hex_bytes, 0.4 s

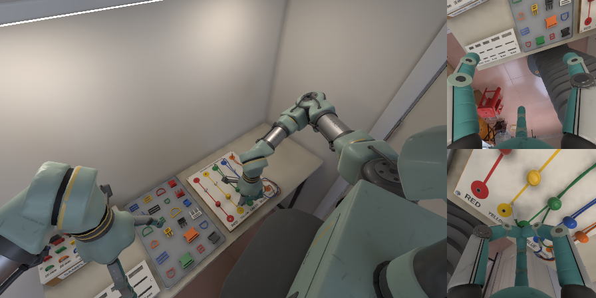R 92 724 409, 0 100 0, 60 0 80, 0, tips 0 -7 134, 7 4 134, -6 4 134. L -206 467 135, 0 100 0, 62 0 78, 142, tips 0 82 147, 71 -41 147, -71 -41 147. Base. Camera 1537, 0 73 69, 100 1 0

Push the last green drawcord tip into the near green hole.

7CC87B948800800800FFF800800800800800800800800800800800800800800800000800800800800800800800800800800800800
